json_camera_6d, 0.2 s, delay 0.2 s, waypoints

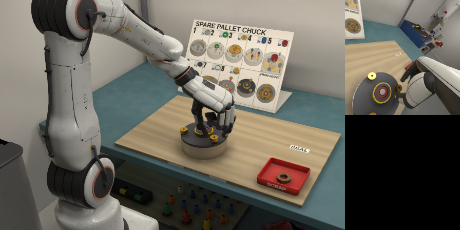R 127 50 1279, 5 88 48, 98 5 -20, 22, tips 21 36 176, 22 97 178, 9 62 105, -14 57 94, -30 55 85. Base. Camera 776, -6 -87 -49
{"arm": {"position": [0.127, 0.050, 1.279], "rotation": [0.197, -0.478, 0.856, 0.979, 0.052, -0.196], "gripper": 0.022, "thumb": [0.021, 0.036, 0.176], "index": [0.022, 0.097, 0.178], "middle": [0.009, 0.062, 0.105], "ring": [-0.014, 0.057, 0.094], "little": [-0.030, 0.055, 0.085]}, "base": [0.000, 0.000, 0.000]}

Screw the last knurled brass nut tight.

{"arm": {"position": [0.128, 0.055, 1.280], "rotation": [-0.384, -0.429, 0.818, 0.922, -0.231, 0.312], "gripper": 0.007, "thumb": [0.021, 0.044, 0.176], "index": [0.022, 0.089, 0.178], "middle": [0.009, 0.062, 0.105], "ring": [-0.014, 0.057, 0.094], "little": [-0.030, 0.056, 0.084]}, "base": [0.000, 0.000, 0.000]}
